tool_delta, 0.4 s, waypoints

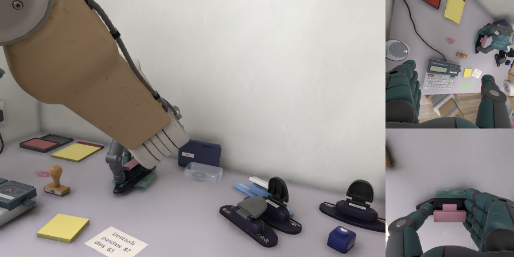R -152 385 845, 6 100 -1, 35 -2 94, 77, tips 0 -55 180, 43 48 184, 14 48 184, -14 48 184, -43 48 184. L -529 156 735, 42 90 4, 91 -42 -2, 156, tips 0 97 180, 43 -93 183, 14 -93 183, -14 -93 183, -43 -93 183. Camera 426, 2 29 96, 100 -7 0

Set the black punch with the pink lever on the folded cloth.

R497500501500509500486t500523497i500489499m500489499r500489499l500490499 L500500500
